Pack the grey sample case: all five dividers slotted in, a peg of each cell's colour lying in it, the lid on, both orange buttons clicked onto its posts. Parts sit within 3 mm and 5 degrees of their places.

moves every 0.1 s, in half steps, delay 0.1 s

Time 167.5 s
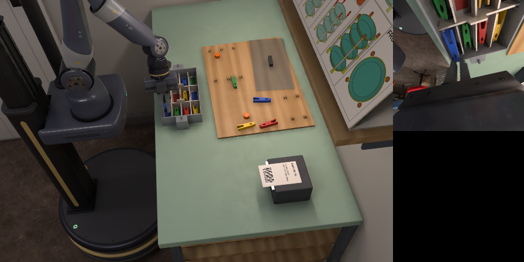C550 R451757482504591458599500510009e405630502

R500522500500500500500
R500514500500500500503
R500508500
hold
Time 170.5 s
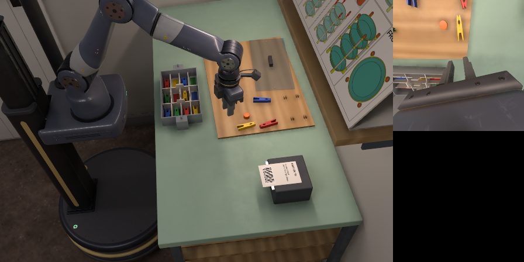C550 R506747469496600499537500407024e436647487

R523560494500514494500
R508540497499506498500
R498520501
hold
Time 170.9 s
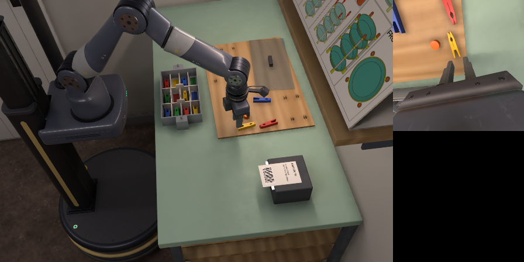C550 R512760468499600500524500403024e444654484

hold
hold
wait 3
R498496501
hold
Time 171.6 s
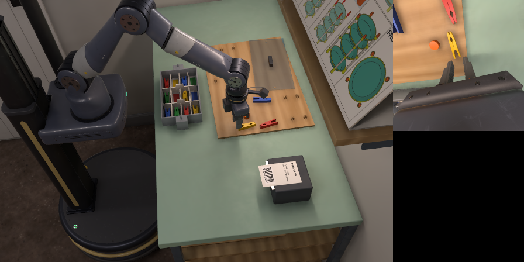C550 R512760468499600500524500403024e444655484

hold
hold
R497506499
R496516501501500497500
R496526501
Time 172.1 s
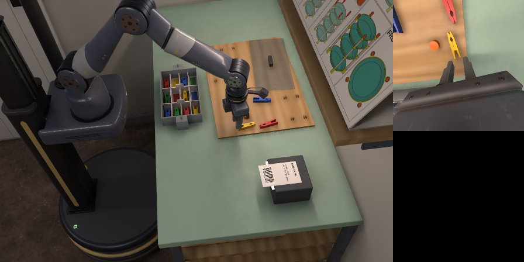C550 R512761468500600500524500403024e444655484

R496530501
R498526501
R498516501
R497506499
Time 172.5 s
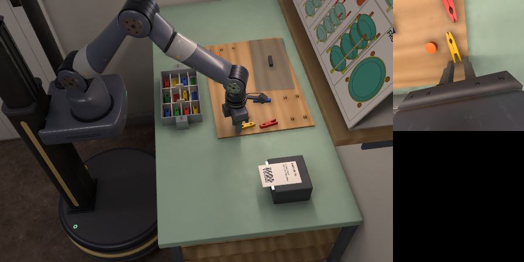C550 R512767468500600500524500403024e446657484

hold
hold
R498498501500500500497
hold
hold
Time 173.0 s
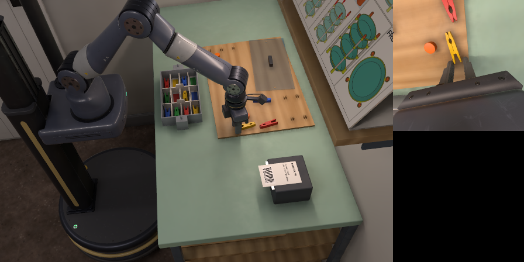C550 R512768468500600500524500403024e446657483

R500500500500500500497
hold
R497498499500500500497
hold
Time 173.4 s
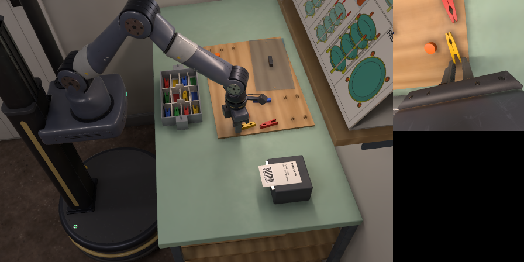C550 R512768468500600500524500403018e446657483

hold
R498500501
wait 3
R498484501
R496468501
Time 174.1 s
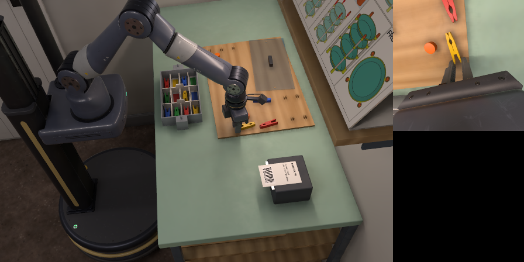C550 R512768468500600500524500403017e446657483

R487452511499492503500
R475444524498484505500
R463452537496476508500
R452470543497470510500
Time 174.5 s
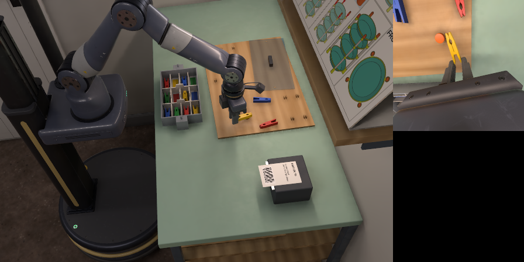C550 R508757472498600499532500405017e442652486

R449482546495466510500
R450486548495466510500
R451488546495466510500
R449490546495466508500
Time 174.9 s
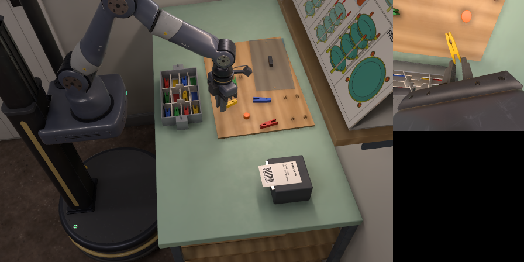C550 R499754481492600495552500414017e436646492

R451492546493468509500
R451494548493466509500
R453494545492466507500
R450494544492466507500
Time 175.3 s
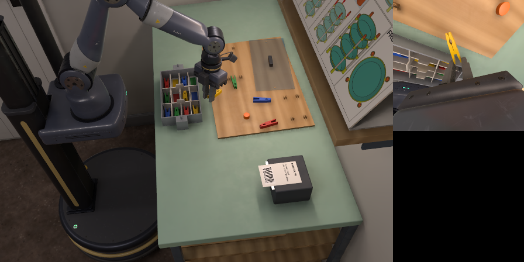C550 R487752492487598486574500433017e430641499

R451494546492468507500
R453494545492468507500
R455494544491468505500
R453494545491466505500
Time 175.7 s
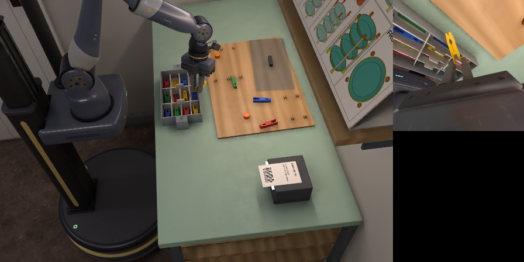C550 R477751502487596476589500454017e423638506

R453492545491466503500
R454492543491468503500
R455494544491468503500
R455496544489466504500
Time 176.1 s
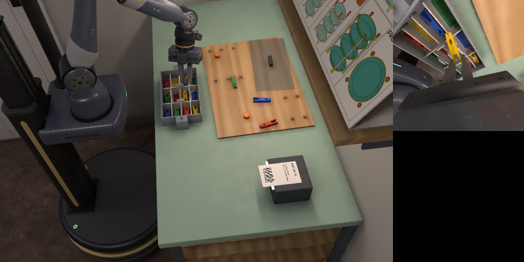C550 R467749512492594466598500478017e416635511

R456496544490466502500
R459498540492470501500
R467500533494478500500
R480504520494486500500
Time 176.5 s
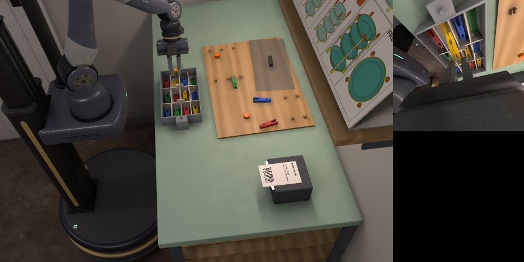C550 R458749522501591458600500502017e409633516

R490504508498492501500
hold
hold
hold
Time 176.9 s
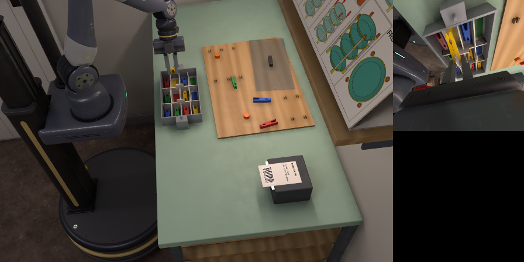C550 R456750524503590457600500507017e408633518

hold
hold
hold
R501500497
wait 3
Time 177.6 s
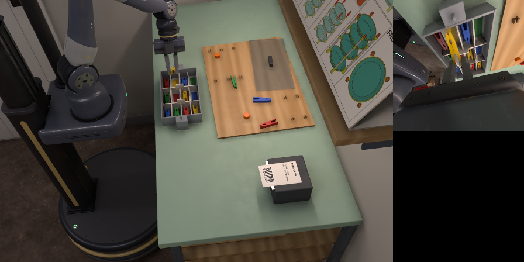C550 R457750524503590457600500507017e408633518

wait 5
R499506498498500501500
R499516496
R499530496
R499538496
R501536497
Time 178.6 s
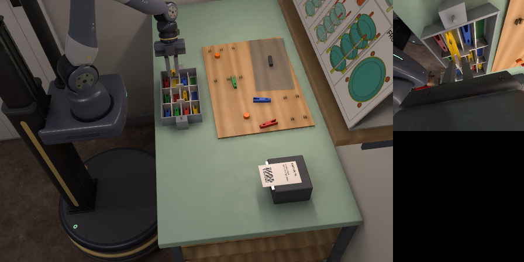C550 R457752523502590456600501507017e411634520

R501532502
R500524504
R500516504500500500503
hold
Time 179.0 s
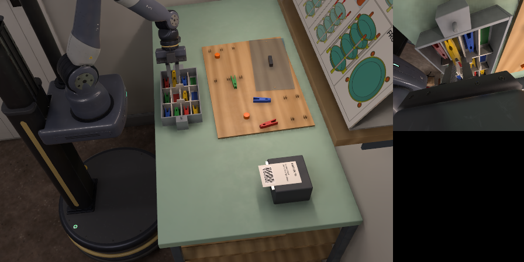C550 R457760523502590456600501507018e416637523

hold
hold
hold
hold
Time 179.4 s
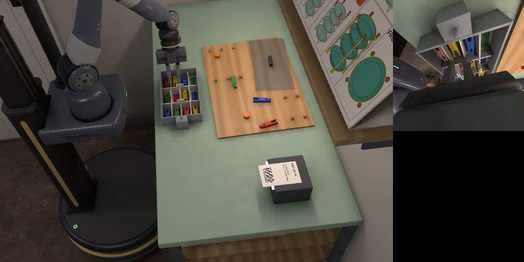C550 R457761523502590456600501507021e417638524

hold
R499492498504500500497
R499486503511500500500
R497490510520500501497
R497496516529500502500
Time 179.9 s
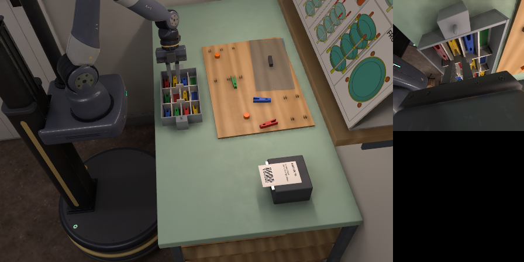C550 R457760524502592461600501507016e415637522

R498498518534500500497
R498498518534500500500
R498500518535500502497
R498502518535500502500
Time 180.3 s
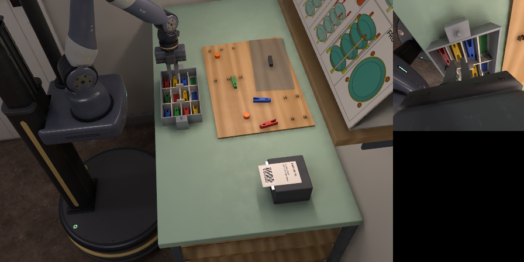C550 R456759528501599484600501507010e411634516

R499516513523500500497
R500530506513500500500
R501530502504500500497
R499520498
